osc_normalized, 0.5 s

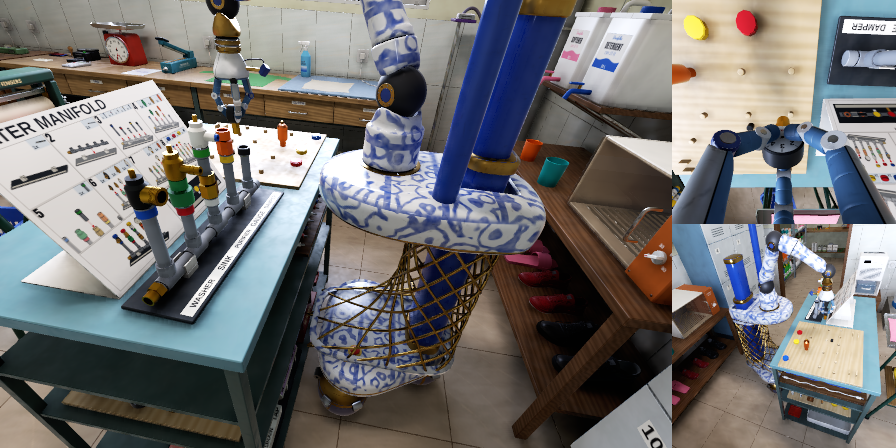R 491 -65 977, 0 0 -100, 51 86 0, 18, tips 0 -14 145, 10 3 144, -23 13 146. Base. Camera 99 754 1235, 9 -81 -58, -99 -16 6

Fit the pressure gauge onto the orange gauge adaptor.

[-0.227, 0.614, 0.390, -0.010, 0.000, -0.026, 0.96, 0.000, 0.000, 0.000, -0.005, 0.009, -0.001, 0.000, 0.000, 0.000, 0.000, 0.000, 0.000]
